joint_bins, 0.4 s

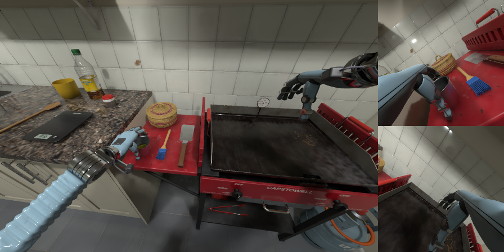R joints 50 73 -4 116 63 -91 38, 560 -289 1080, 0 0 -100, 100 0 0, 108, tips 16 23 126, 25 155 127, 7 155 127, -11 156 122, -28 156 103. L joints 2 48 0 130 20 -55 39, 522 274 850, 24 -8 -97, -97 -3 -24, 92, tips 16 -37 129, 25 -145 128, 6 -145 128, -11 -140 123, -28 -144 106. Torso joints 319. Camera 155 10 1287, 78 9 -63, 11 -99 0

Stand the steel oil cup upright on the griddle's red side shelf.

128 128 128 128 128 128 128 255 128 128 128 128 128 128 128 128 128 128 128 128 128 128 128 128 129 129 130 130 127 128 255 128 135 127 128 124 128 128 124 128 128 121 128 128 124 126 128
